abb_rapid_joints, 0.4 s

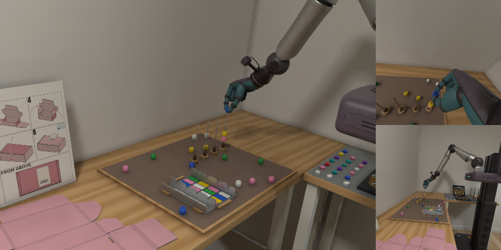R joints 30 59 14 97 -40 -15 43, 621 -99 180, 13 35 -93, 94 -34 0, 4, tips 16 34 124, 17 60 126, 7 45 63, -10 43 56, -22 41 51. Torso joints 882. Base. Camera -160 971 593, 63 -69 -35, -71 -69 9
MoveAbsJ [30.0,59.0,13.9,96.9,-39.8,-15.4,42.9], vmax, fine, tool0;
g_MoveTo 3.6;
Set_thumb [15.6,34.0,124.2];
Set_index [16.5,60.2,125.6];
Set_middle [6.7,44.8,62.8];
Set_ring [-10.0,43.4,55.8];
Set_little [-21.7,41.4,51.2];
Set_torso [882.4];
Set_base [0.0,0.0,0.0];

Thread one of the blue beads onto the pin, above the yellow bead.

MoveAbsJ [29.5,60.0,13.1,96.7,-39.3,-16.4,42.4], vmax, fine, tool0;
g_MoveTo 0.0;
Set_thumb [18.0,49.1,119.2];
Set_index [18.4,45.1,120.4];
Set_middle [6.7,44.8,62.7];
Set_ring [-10.1,43.7,55.6];
Set_little [-21.3,41.3,51.2];
Set_base [-0.1,0.0,0.0];
